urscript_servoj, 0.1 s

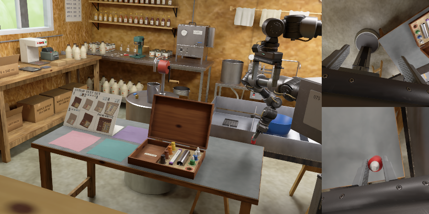R joints -21 86 -118 106 70 -22 -68, -55 -624 83, 25 -23 -94, -67 -74 0, 29. L joints 159 -17 -138 70 -17 83 -152, 451 -70 654, 0 0 -100, 0 -100 0, 110. Torso joints 859. Base. Camera 1311 874 924, -38 -87 -32, -92 38 6
servoj([-0.3717, 1.5077, -2.0603, 1.8577, 1.2277, -0.3897, -1.1891]) # right
rq_move(187) # right
servoj([2.7815, -0.2960, -2.4104, 1.2224, -0.2973, 1.4569, -2.6609]) # left
rq_move(0) # left
set_torso([0.859])
set_base([0.000, 0.000, 0.0000])

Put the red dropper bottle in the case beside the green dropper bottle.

servoj([-0.3100, 1.5877, -1.9986, 1.9879, 1.1245, -0.4125, -1.2683]) # right
rq_move(194) # right
